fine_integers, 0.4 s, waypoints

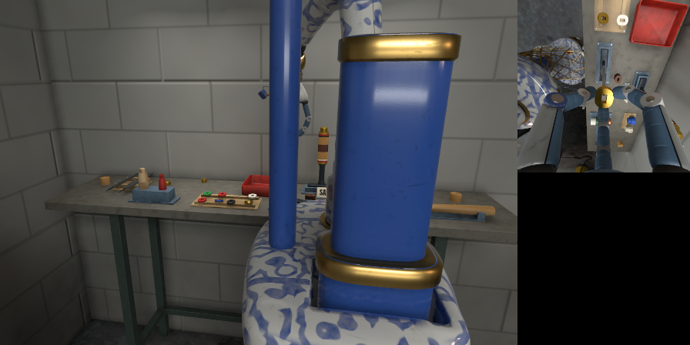R 404 173 255, 1 -1 -100, 90 -44 1, 28, tips 0 -21 147, 19 12 146, -20 11 146. Base. Camera -646 91 431, 94 17 -28, 17 -98 -1
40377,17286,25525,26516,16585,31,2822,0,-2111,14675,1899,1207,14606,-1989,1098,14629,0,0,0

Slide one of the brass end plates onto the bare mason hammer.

40354,17228,23977,26515,16582,52,1328,0,-1631,14447,1441,956,14413,-1437,777,14410,-3,5,0
